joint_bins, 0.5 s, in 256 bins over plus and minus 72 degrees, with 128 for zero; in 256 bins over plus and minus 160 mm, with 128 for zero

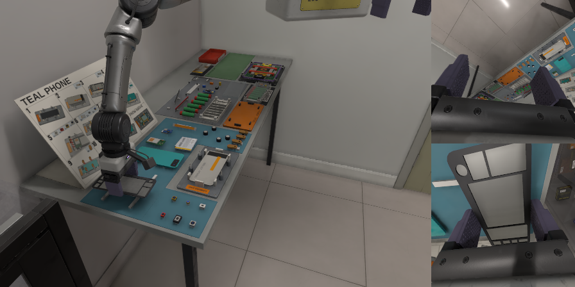R joints 59 75 -114 63 113 -39 97, 330 -695 857, 0 0 -100, 88 -48 0, 76. L joints 99 8 -82 96 100 -99 90, 444 -66 1290, 0 0 -100, 0 -100 0, 94. Torso joints 491. Base. Camera 1007 -599 1413, -80 20 -56, 24 97 0

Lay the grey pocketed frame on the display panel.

133 137 126 177 73 130 125 191 128 128 128 128 128 128 128 255 128 128 128 128
